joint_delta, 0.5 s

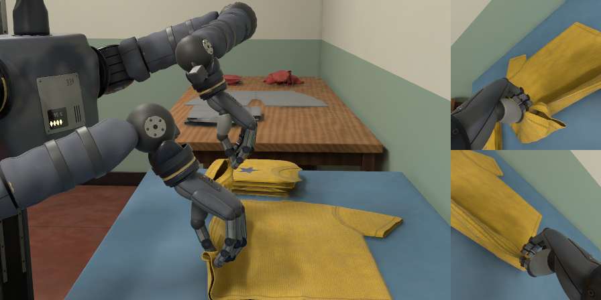R joints 59 46 -53 106 58 -77 25, 567 -181 68, -5 -2 -100, 91 42 -6, 0, tips 16 43 122, 21 58 125, 4 57 125, -12 53 122, -28 55 109. L joints 113 30 -104 119 81 -89 112, 464 88 142, -14 -7 -99, -90 -41 16, 0, tips 16 -55 118, 23 -56 125, 5 -51 124, -12 -49 122, -28 -52 109. Torso joints 552. Base. Camera 962 -949 438, -43 87 -23, 90 44 0

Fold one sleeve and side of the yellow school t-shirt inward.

R543444479416524441473500t500510496i499491497m500497499r500500500l500500500 L470526501418519530398500t504478485i497522489m500508495r500500500l500499500
